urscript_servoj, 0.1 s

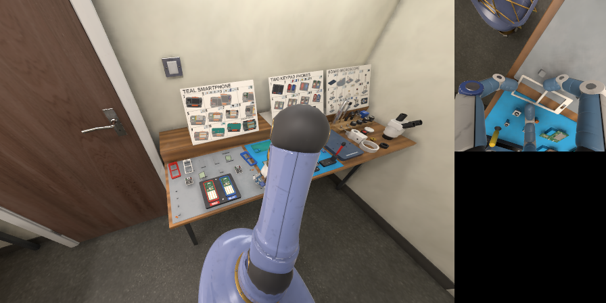R joints 25 19 -10 124 5 37 -44, 366 -207 0, 1 -1 -100, 100 9 1, 46, tips 0 -30 133, 27 15 132, -28 15 132. Torso joints 382. Base. Camera 18 124 648, 68 -23 -69, -32 -95 0
servoj([0.4392, 0.3282, -0.1755, 2.1673, 0.0922, 0.6415, -0.7713])
rq_move(173)
set_thumb([0.000, -0.030, 0.133])
set_index([0.027, 0.015, 0.132])
set_middle([-0.028, 0.015, 0.132])
set_torso([0.382])
set_base([0.000, 0.000, 0.0000])

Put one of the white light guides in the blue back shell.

servoj([0.4312, 0.3048, -0.1823, 2.1540, 0.0813, 0.6824, -0.7564])
rq_move(200)
set_thumb([0.000, -0.029, 0.132])
set_index([0.022, 0.013, 0.131])
set_middle([-0.022, 0.013, 0.130])
